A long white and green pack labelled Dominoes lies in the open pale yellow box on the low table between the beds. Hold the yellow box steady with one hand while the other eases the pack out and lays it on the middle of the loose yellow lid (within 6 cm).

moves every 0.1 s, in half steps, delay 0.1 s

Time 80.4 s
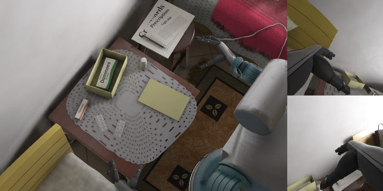C568 R577870447409542509489458590096t515488623i521606624m504606625e688869390 L498889331507519598596525489096t515512623i521394624m504394625e563855238

hold
R500502500 L500498500
R500508500e493510488 Le500502497
R500516500e490518480 Le501506494
R500522500e489524478 Le501508494
R500526500e488526481 L500496500e501510492
R500532500e489528483 Le501512492
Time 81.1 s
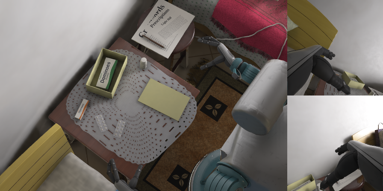C568 R577875447409542509489458590096t515488623i521606624m504606625e686874386 L498888331507519598596524488096t515512623i521394624m504394625e563856236

R498538501499500498500e491532484 Le501514492
R500538500e491534484 Le501516492
R500540500e491534484 Le501516492
R500542500e492534486 Le501516492
R500542500e492534489 Le502516493
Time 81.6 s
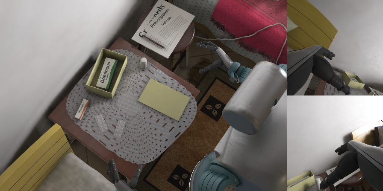C568 R577884447410542508489459590096t515488623i521606624m504606625e683882382 L498888331507519598596524488096t515512623i521394624m504394625e563860234

R500542500e493532488 L500500500e501516494
R500538500e493530490 Le502514496
R500536500e493526490 L500500500e502512496
R500532500e494522492 Le502510499
R500524500501500502500e495518494 L500500500e502508499
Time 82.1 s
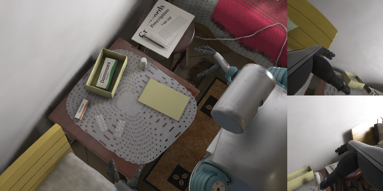C568 R577895447410542509489458590096t515488623i521606624m504606625e681890379 L498888331507519598596525488096t515512623i521394624m504394625e564863233

R500520500e495514494 L500502500e502506499
R500514500e495510494
Re496506495 L500502500
hold
hold
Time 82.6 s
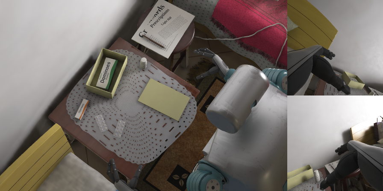C568 R577898447410542509489458590096t515488623i521606624m504606625e680892378 L498889331507519598596525488096t515512623i521394624m504394625e564864233

R497502500 L498500504
R479510509494502499500t500506501i500494501m500494500 L493496528496500501500t500494501i500506501m500506500
R458516517489504498500t500511501i500489501m500488500 L487490555490500500500t500489501i500511501m500512500
R434520525484506495500t500511501i500488501m500488500 L479488581486500501500t500489501i500512501m500512500
R419522529478506491500t500512500i500488500m500488500 L475488599483500501500t500489500i500510500m500511500
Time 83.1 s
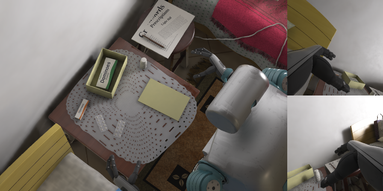C568 R569901450410544508491464593082t515498624i521595626m504596625e671899380 L496887341507525597596524487082t515502624i521405626m504404625e558871236

R409522532476506491500t500512500i500489500m500488500e393556541 L472492609480500500500t500491501i500505501m500502500
R409520532474508489500t500512500i500489500m500488500e403544561 L472494612480500500500t500499500i500501500m500501500
R410516533473510488500t500512500i500489500m500488500e408534577 L472500612480500500500t500497500i500501500m500501500
R410514533472510486500t500511500i500489500m500489500e409524589 L474508611480500500500t500485500i500509500m500507500
R409514532471510485500t500503500i500498500m500499500e408514597 L474514611480500500500t500500499i500499500m500502500
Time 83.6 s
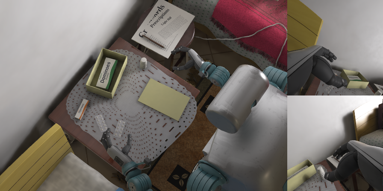C568 R548905457415552503495485599051t515513624i521579626m504580625e645910396 L489887367507539592596522483071t515495625i521410626m504409625e537889256

R409512532472510483500t501514498i500491499m500495499e408500603 L474518611481500502500t500498500i500501500m500502500
R411512532472510483500t500501500i500498500m500497500e409486605 L474522611481500502500t500507499i500497499m500499500
R413514531474510482500t500501500i500497500m500498500e409474602 L476528611480500500500t500504500
R415514530474510482500t500511498i500492498m500494499e408464590 L476532611478500501500
R416514529473510481500t500499500i500501500m500499500e407454579 L477536608480500500500
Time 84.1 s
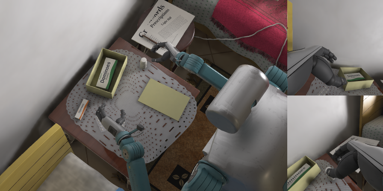C568 R524910465423564497504510599038t515520624i521573625m504574625e621906422 L483893395507554584596519479068t515494624i521412625m504411625e522897287

R418514527473510481500e407444569 L477540605481500502500
R421516525475512481500i500505501e409436559 L479546604481500502500
R425518524475512481500e412428549 L479550604480500500500
R430518521475510481500t500499500e415422540 L479552604480500500500
R439518519478510484500e421422528 L479556601481500502500
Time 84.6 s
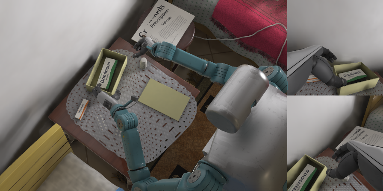C568 R504914472435575488518531593038t515520624i521573625m504573625e597889436 L477904422507568573596516476069t515495624i521411625m504411625e518894316

R448516517481510485500e424428510 L481558597481500502500
R458514512483508488500e435436497 L484554588483500501500
R468514507488506491500 L485550577486500501500
R478510504491506494500 L491538557488500501500
R487508502495504496500 L495530539491500502500
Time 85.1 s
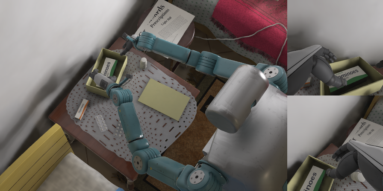C568 R493918475442579480529542586038t515520624i521573625m504573625e581873436 L472918444507578562595513473069t515495624i521411625m504411625e519883341

L497518520
Le497490510
hold
R500502500
hold
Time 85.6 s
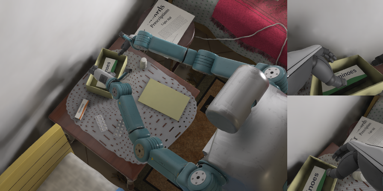C568 R491919475442579480530544585038t515520624i521573625m504573625e580871436 L472921448506580559595513473069t515495624i521411625m504411625e520880345

hold
R502514496499500498500t500504500i500495500m500495500 L501512502502498499500
R504530492 L504524505
R502540493499498498500t500504500i500495500m500495500 L506536505504500499500e503498508
R502538499t500503500i500495500m500495500 L506538505506500501500e499494506
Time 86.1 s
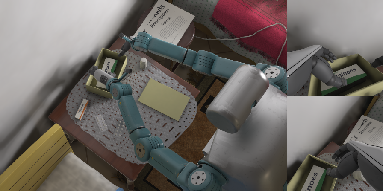C568 R492923474443580479530544585030t515523624i521569625m504569625e580872435 L472924448506580560596513474069t515495624i521411625m504411625e521880346

R500528500t500503500i500495500m500495500 L502538503e500492510
R500520500t500503500i500495500m500495500 L501536502e505490516
R500512500t500503500i500495500m500495500 L500532500e509488518
Rt500503500i500495500m500495500 L500528500e511486522
Rt500504500i500494500m500495500 L500524500
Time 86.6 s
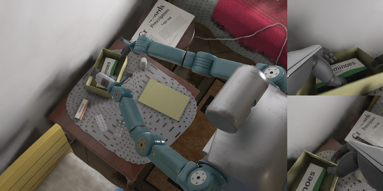C568 R492929474443580479530544585018t516528624i521561626m504561625e579872434 L473934449506578562596514474069t515495624i521411625m504411625e522877350

Ri500494500m500495500 L500522500
Rt499504500i500494500m500495500 L500522497
Rt499504501i500494500m500500499 L500520497
Rt500504500i500495499m500501499
Rt500505500 Lt499503499m499498499
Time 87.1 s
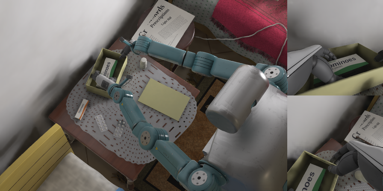C568 R492929474443580479530544585007t515533625i521553626m504558625e579872434 L473937449506578562596513474066t516493625i521411625m505413625e525875355

Rt500506499i500498499
Rt500505500 Lm499497499
Rt500502499i500497499 Lt499505499m499496500
Rt501505498i499494498m500498500 Lt500497499i500506500m500504500
Rt501509497i499491497m500497499 Lt500496500m500505500
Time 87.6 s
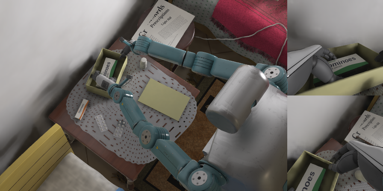C568 R492929474443580479530544585004t515536624i521553626m504558625e579872434 L473937449506578562596514474064t515492624i521413625m504414625e525874355

Li500506500
Rt501510497i499491497 Lt500502500i500501500m500505500
Lt500497500i500503500m500501500
Ri499492497 Lt500490500i500506500m500502500
Rt502510497m500498499 Lt500483499i500510500m500503500
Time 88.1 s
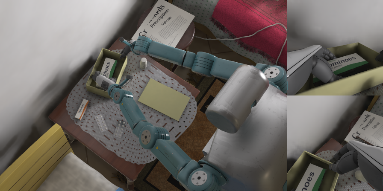C568 R492929474444580479530544585003t515537624i521552626m504557625e579872434 L473937449506578562596513474058t516490624i521417625m504418625e525875354

Lm500504499
Lt500484498i500511499m500506499
Li500512499
hold
Lt500484498
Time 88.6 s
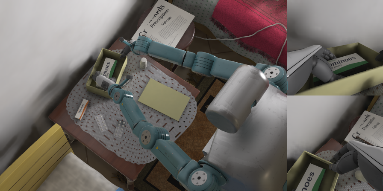C568 R492929474443580479530544585003t515537624i521552626m504557625e579872434 L473937449506578562596513474054t516488624i521418625m504419625e525875354

hold
hold
L500498500
L500494500
L498484501e480504480
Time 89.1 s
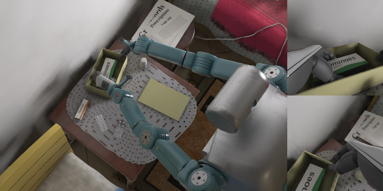C568 R492929474443580479530544585003t515537624i521552626m504557625e579872434 L473937449506578562596513474054t515488624i521418625m504419625e524875353

L498474501e471504472
L500460500e463500465
L502448499e459494463
L502438499t502484498i499511499e459488466
L502438499e465488474
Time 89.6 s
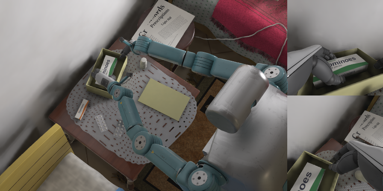C568 R492929474443580479530544585003t515537624i521552626m504557625e579871434 L473926449506578562596514474054t514488624i521418625m504419625e515875345

L501442502e473488481
L500454500e480488487
L500474500
hold
hold
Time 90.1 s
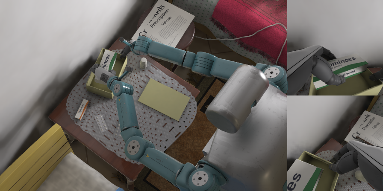C568 R492929474443580479530544585003t515537624i521552626m504557624e579872434 L473917449506578562596514474054t515488624i521418625m504419625e511872342

hold
hold
L508496487502508499500
L517492472502518499500
L530488460500528500500
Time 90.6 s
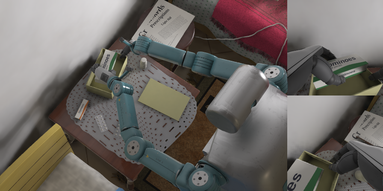C568 R492929474443580479530544585003t515537624i521552626m504557624e579872434 L474916447508578562595513471054t515488624i521418625m504419625e508873337

L542488456500536500500
L552490453502540499500
L556492455500540497500e462478436
L560494460500540497500e467470450
L559494465502540499500t503484498e470466460
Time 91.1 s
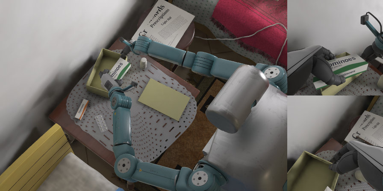C568 R492929474443580479530544585003t515537624i521552626m504557624e579872434 L487913436528578557581513442054t515488624i521418625m504419625e499870321

L563496470502540499500e474462472
L565500473499540498500
L567500476499540498500
L567504476500540497500
L565506480502538499500e488460511
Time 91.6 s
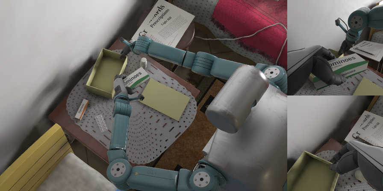C568 R492929474444580479530544585003t515537624i521552626m504557624e579872434 L504913428547577544556513418054t516488625i521418625m504419625e493859317

L565508483500538500500e502498506
L570512487500540500500e512536503
L570514489502540499500t500484498
L570518492502540499500
L568522493502540499500
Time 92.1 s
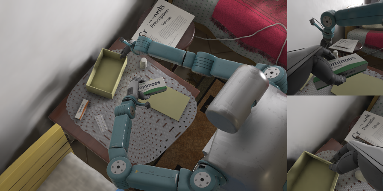C568 R492929474444580479530544585003t515537624i521552626m504557624e579872434 L522916423559576526525513404054t516488624i521418625m504419625e496866319

L564532499502540499500
L558542501500538500500
L548552504500526500500
L535556503500514500500
L521554504500506500500
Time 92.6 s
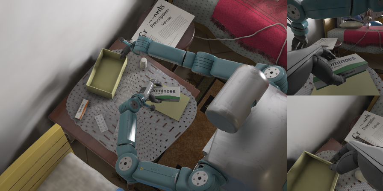C568 R492929474444580479530544585003t515537624i521552626m504557624e579872434 L537927422565576507495514401054t516488624i521418625m504419625e506877327

L511548504
L504536502e517512512
L501526502e509506508
L500516500
L500512500
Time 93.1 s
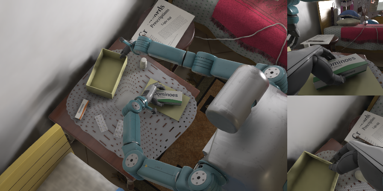C568 R492929474443580479530544585003t515537624i521552626m504557624e579872434 L540937423565576506493514401054t516488624i521418625m504419625e510881329

hold
hold
R500498500t502507498i500494497m500499500 Lt500488499i500508500m500504500
Rt501503499i500498499m500499500 Lt500496500i500503500m500501500
R500496500t500499500i500501500m500501500 L500498500t500501500i500499500m500499500
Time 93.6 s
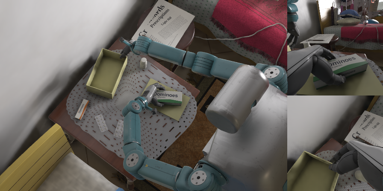C568 R492929474444580479530544585003t515536624i521552625m504557625e579872434 L540937423565576506493514401055t516488625i521418626m504418625e510881330

R500494500t500499500m500501500 L499496498t500501500i500499500m500499500
R500486500t500498500i500502500m500503500 L499486498t500501500i500498500m500498500
R502474499t500498500i500502500m500503500 L499474498t500502500i500498500m500498500
R506456498t500495500i500507500m500506500 L499456496t500506500i500494500m500494500
R512442499t500490500i500515500m500511501 L502442489t500511500i500490500m500490500
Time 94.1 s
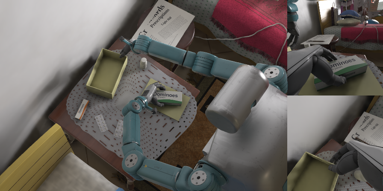C568 R492925473443580479530544585009t515533624i521555626m504560625e581873435 L540933423565576506494514401061t516491625i521415626m504416625e507879328

R524432495t501485500i500518500m500516501 L501430474t499514500i500487500m500485500
R539428488t501482500i500520500m500517501 L503426460m500489500e455454454
R553432484t500488500m500511500e545532523 L503432445e456452443
R561440484m500505500e552524536 L503442438
R555458483t500498500e549512538 L502456443
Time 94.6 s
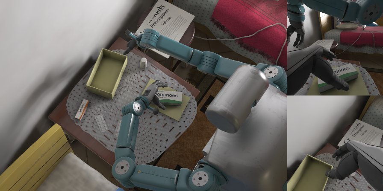C568 R503906471443579479530544585051t515514625i521580626m504581626e590880441 L540915411564576507494514401090t515506625i521401626m504401625e496868315

R542472486e538502534 L502470456
R522486493e523498520 L502486476
L501496492
hold
hold
